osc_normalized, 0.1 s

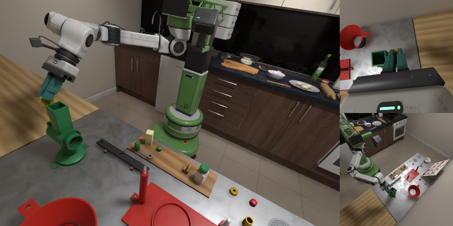R 1046 -44 247, 66 3 -75, 5 -100 1, 11. Base. Camera 1241 504 547, -74 -38 -56, -53 83 14

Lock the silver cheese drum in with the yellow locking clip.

[0.004, -0.001, -0.045, 0.000, 0.000, 0.000, 1.00, 0.000, 0.000, 0.000]
